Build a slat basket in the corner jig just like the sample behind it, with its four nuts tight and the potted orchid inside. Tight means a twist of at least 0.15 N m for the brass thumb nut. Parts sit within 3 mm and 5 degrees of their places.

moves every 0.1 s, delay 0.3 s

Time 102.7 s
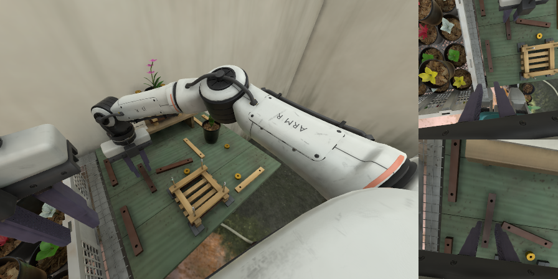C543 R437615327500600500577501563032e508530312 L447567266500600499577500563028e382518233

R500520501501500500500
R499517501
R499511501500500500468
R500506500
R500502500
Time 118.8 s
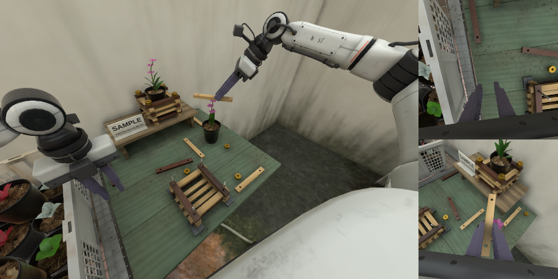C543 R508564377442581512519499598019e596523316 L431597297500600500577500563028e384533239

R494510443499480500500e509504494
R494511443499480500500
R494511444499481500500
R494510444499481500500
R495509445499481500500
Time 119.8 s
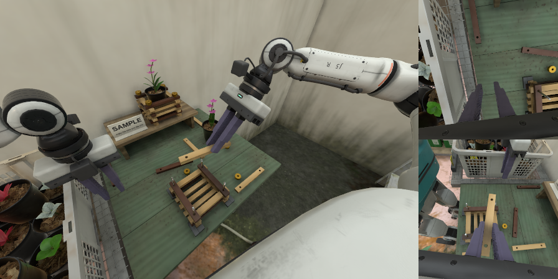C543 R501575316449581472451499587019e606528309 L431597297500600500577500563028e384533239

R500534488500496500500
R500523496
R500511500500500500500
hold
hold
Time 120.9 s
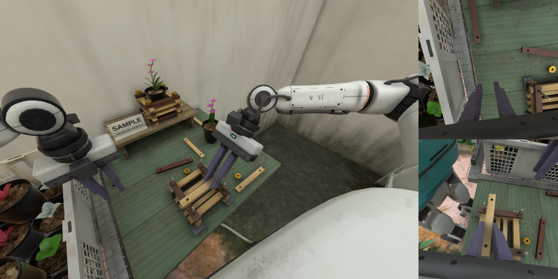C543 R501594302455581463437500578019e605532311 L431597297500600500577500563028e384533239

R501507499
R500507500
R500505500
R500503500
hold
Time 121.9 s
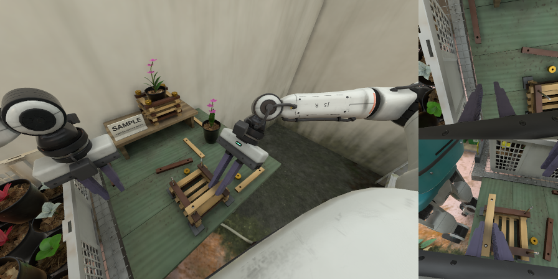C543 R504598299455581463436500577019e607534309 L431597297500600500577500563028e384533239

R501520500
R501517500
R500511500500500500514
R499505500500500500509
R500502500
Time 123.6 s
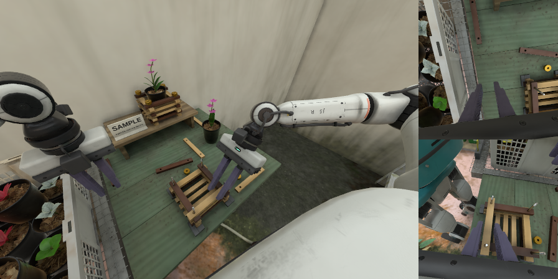C543 R504601299455581462436500577028e607535309 L431588297500600500577500563028e384529239

L500475500e505476497
L500488500e502487497
Le501496499
hold
hold
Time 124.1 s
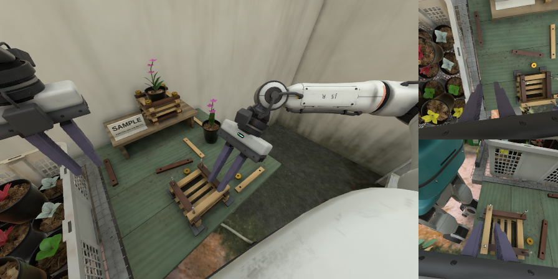C543 R504591299455581463436500577028e608532308 L431565297500600500577500563028e387516239

B500500501
B500500508
B500500523
R499500500 B500500539
L498500499 B500500553
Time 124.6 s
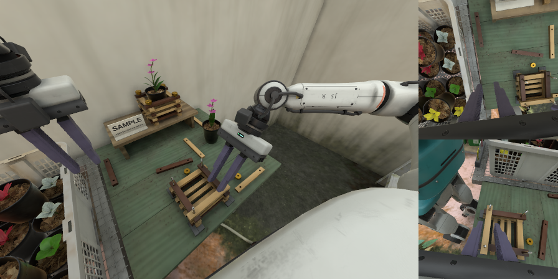C543 R504591299455581463436500577028e608532308 L431564297500600500577500563028e387515239

B500500562
B500500567
B500500568
R499500500 B500500565
B500500557
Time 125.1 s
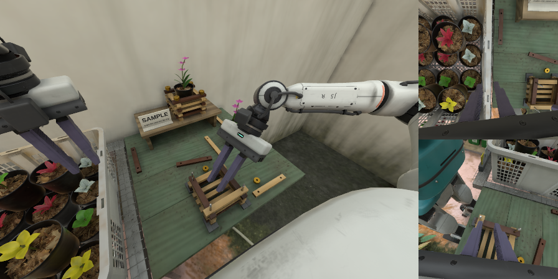C543 R504591299455581463436500577028e610532306 L431564297500600500577500563028e388515242

R500500500 B500500546
R501500500 B500500532
L501500500 B500500516
R502500500 L501500501
hold
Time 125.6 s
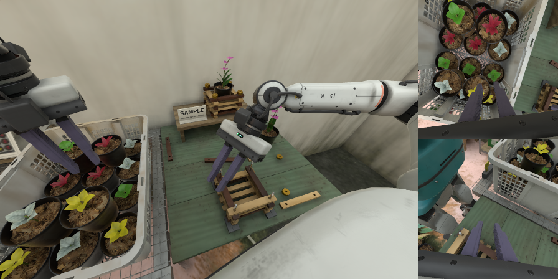C543 R504591299455581463436500577028e609532307 L431564297500600500577500563028e387515240

hold
hold
R503500505500503499497
R507499512500506499500
R512498521500511498507
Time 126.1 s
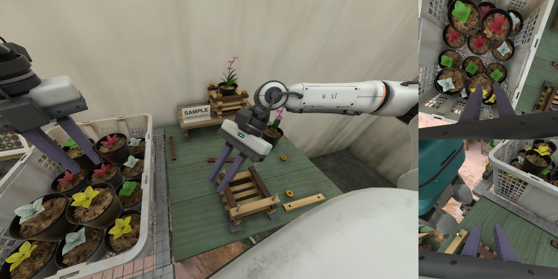C543 R504591299455581463436500577028e608532308 L431564297500600500577500563028e387515239

R517498529500515496500
R519497534500517496500
R520497535500517496500
R520497535500517496500
R521498535500518495500
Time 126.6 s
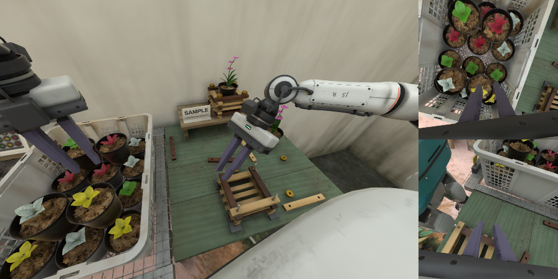C543 R510590309452583471452503588025e613533304 L431564297500600500577500563028e387515239

R521498535500518495500
R521498535500518496500
R521497535500518496500
R521497535500518495500
R521497535500518496500
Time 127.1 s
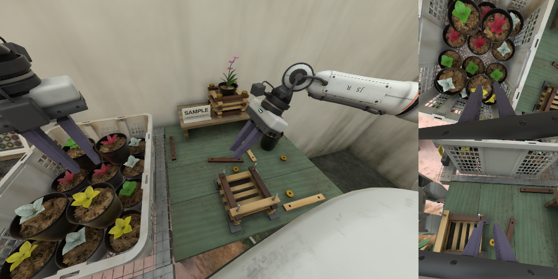C543 R522588329452587487484506599025e618534298 L431564297500600500577500563028e387515239

R521498535500517496500
R522498535500517495500
R522497535500518495500
R522497534500518496500
R522497534501518496500
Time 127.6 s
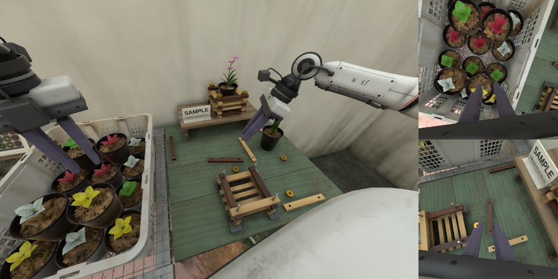C543 R534587348457590502518507598025e619535297 L431564297500600500577500563028e387515239

R522498534501518495500e494493506
R522497534500518495500
R523497535500518496500
R523498534500518496500
R523497534499518496500
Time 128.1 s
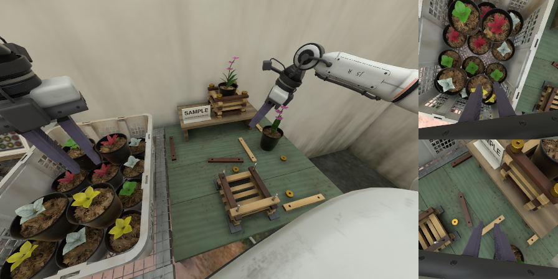C543 R546586367467593515551504586025e616533299 L431564297500600500577500563028e387515239

R522497533499518496500
R522497533499518497500
R523497533498518497500e482489514
R523498533498517497500e478489517
R522499533498517497500
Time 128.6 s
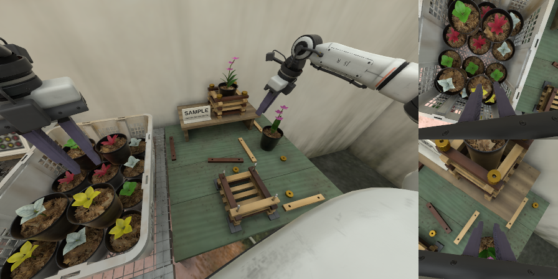C543 R558584385480596522577502564025e610530306 L431565297500600500577500563028e387515239

R521509532497518498500
R520520530498517498500
R515535522499512498500
R509547513500507499500
R504551506500503499500
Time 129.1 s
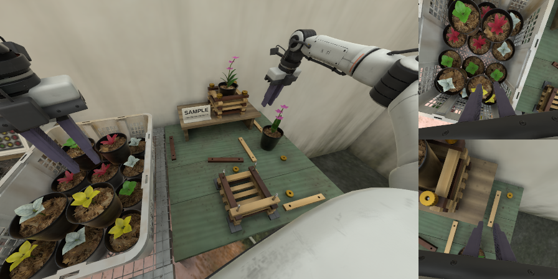C543 R571586403491598520594501535025e597526316 L431564297500600500577500563028e387515239

R501548502
R500536500
R500523500
R500511500
hold
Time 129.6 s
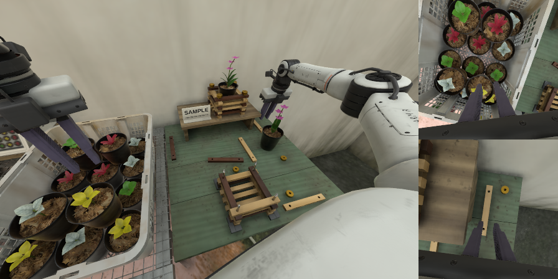C543 R574610408495598519597500526025e589535321 L431564297500600500577500563028e387515239

hold
hold
hold
R497505499
R495510498
R495517498
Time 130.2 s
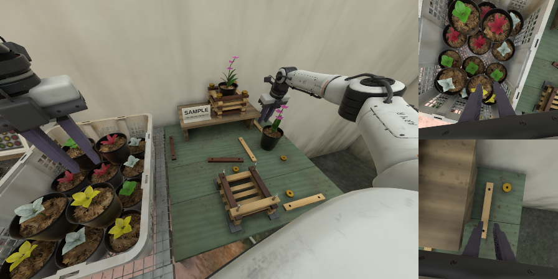C543 R574614408495598520597500526025e589537321 L431564297500600500577500563028e387515239

R495521499
R497518500
R499513500500499500475
R500506500
hold
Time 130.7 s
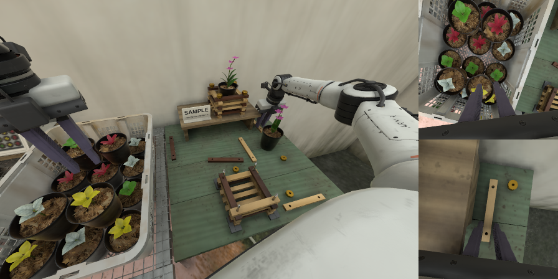C543 R572622407495598520597500526025e589540321 L431564297500600500577500563028e387515239

hold
hold
hold
hold
hold
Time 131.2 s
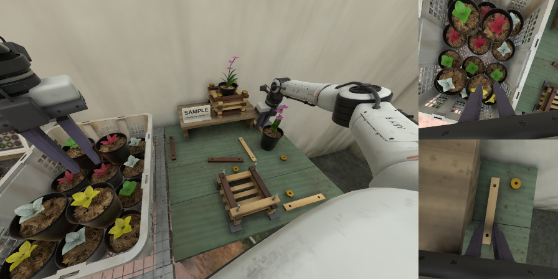C543 R572624407495598520596500527019e588542322 L431564297500600500577500563028e387515239

hold
R500492500
R500481500
R500466499
R500455499
R500448500
R500446500
R500446500e497477499
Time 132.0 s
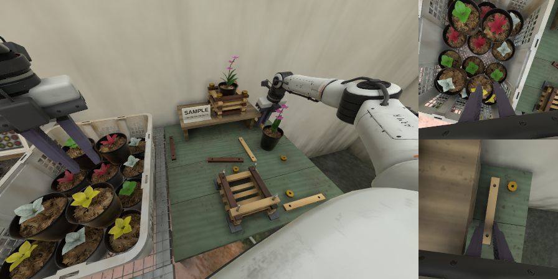C543 R572616407495598520596500527019e590538321 L431564297500600500577500563028e387515239

R500447497500499500500e499476497
R498450487500495500500
R496455476500490500500
R494458468500486500500
R493461463499483500500
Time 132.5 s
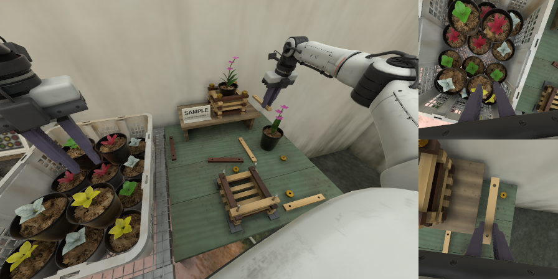C543 R572587407494598520596500528019e591526319 L431564297500600500577500563028e387515239

R492464462499482500500
R490467462499482501500
R486473464499481501500
R482480466498481500500
R479488468498481500500
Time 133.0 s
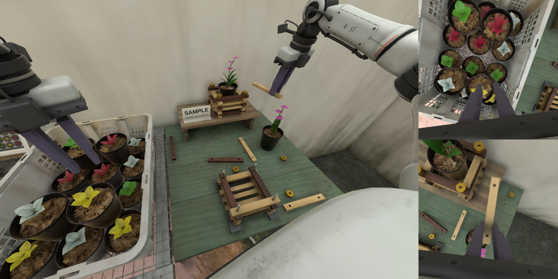C543 R569564390490598519586499552019e603521310 L431564297500600500577500563028e387515239

R477494471499481500500
R475500473500481500500
R473504475500481500500
R472508476499481500500e501500499
R471511477499481501500e500500500
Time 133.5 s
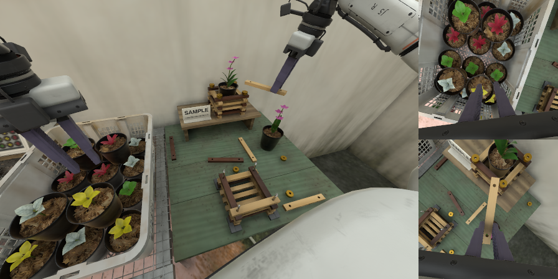C543 R559554372484598514563499578019e608521306 L431564297500600500577500563028e387515239

R471512478499481501500e498500502
R471513478499481500500
R470513478500482500500
R470513478500482501500
R471513478499481501500
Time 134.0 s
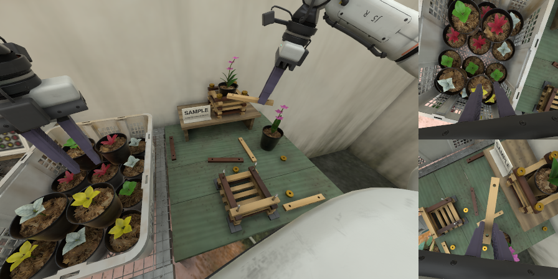C543 R544559359480598507531499595019e608521306 L431564297500600500577500563028e387515239

R471513479499481500500
R470513479500482500500
R471513478500482501500e488497508
R472513478500481501500e487496508
R471512478500481501500
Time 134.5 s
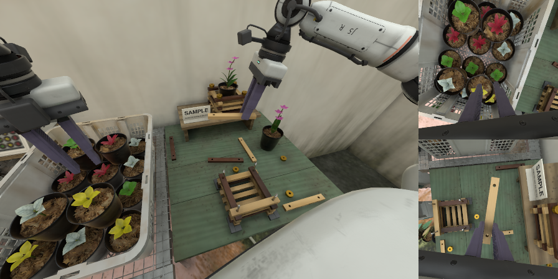C543 R528566347479598499495500600019e603521310 L431564297500600500577500563028e387515239

R471513478500481500500
R471513479500482500500
R472513479500482500500
R474512480500483501500
R481509485500487501500
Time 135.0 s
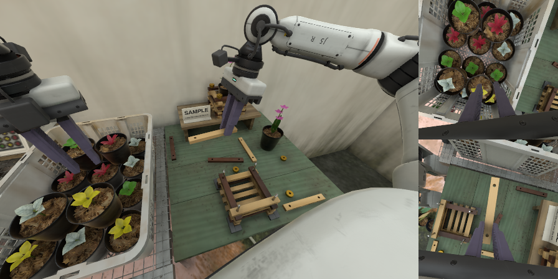C543 R512573335481598492461500592019e595520316 L431564297500600500577500563028e387515239

R488505490500492500500
R494502495
R498501499499499501500
hold
R501500501500500500500
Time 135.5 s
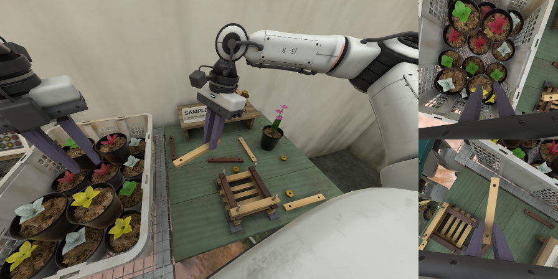C543 R500579325484598488438499578019e584520321 L431564297500600500577500563028e387515239

R500499500 B500500499
B500500491
B500500477
B500500461
R502500501 L502500501 B500500448
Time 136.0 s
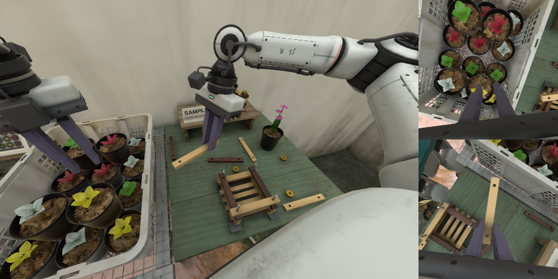C543 R499579325483598487437500578019e584520321 L431564297500600500577500563028e387515239

B500500439
R501500500 B500500433
Re501497499 B500500432
B500500435
B500500442
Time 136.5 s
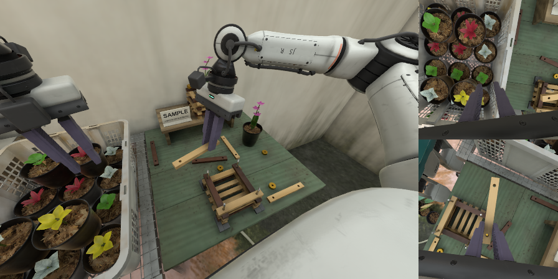C543 R499579325483598487437500578019e584520321 L431564297500600500577500563028e387515239

B500500453
B500500467
B500500483
R498500499 L498500499
hold
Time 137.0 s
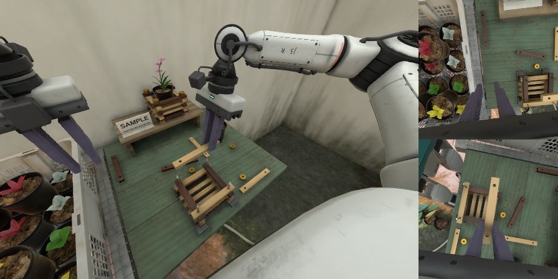C543 R499579325483598487437499578019e584519321 L431564297500600500577500563028e387515239

R499500500
L501500500
hold
hold
R500499500 L499501501500500500540
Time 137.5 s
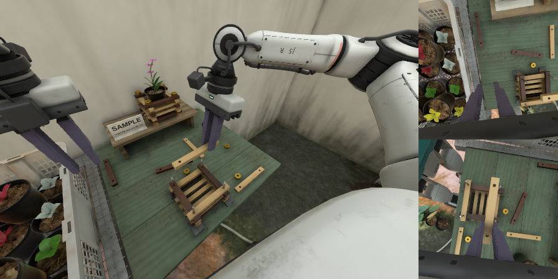C543 R499579325484598487437500578019e584519321 L431564297500600500577500563028e387515239

R500491500 L497506504501500500540
R499486500 L494514509501500501540
R494499498 L488525517502500502540
R489518497 L483534525503500503540
R487535496 L480539529504500503529
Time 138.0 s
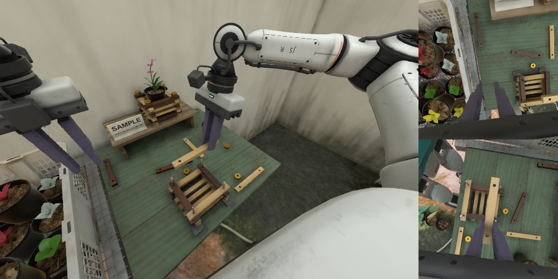C543 R499577325483598487437500578019e584519321 L431565298500600501577500563028e387516239

R487543496 L480540529504500503500e501516507
R490536497 L480540529504499503500e502516507
R494523498 L480541530505499503500e503518508
R497511499 L480541530505500504500
L479540529505500504500
